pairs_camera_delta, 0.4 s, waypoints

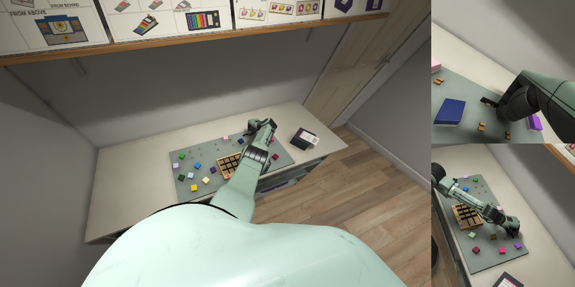R 252 -80 1057, -2 52 85, -16 -85 51, 0, tips 19 46 149, 22 64 151, 8 53 89, -13 48 80. Base. Camera 826, 0 -61 -79

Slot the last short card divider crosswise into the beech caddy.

position x=+0 y=-5 z=-6 grip=+1 thumb thumb_x=+1 thumb_y=+9 thumb_z=-4 index index_x=+1 index_y=-9 index_z=-3 middle middle_x=+0 middle_y=+0 middle_z=-6 ring ring_x=+0 ring_y=+0 ring_z=-6 | base forward=+0 left=+0 turn_left=+0.0
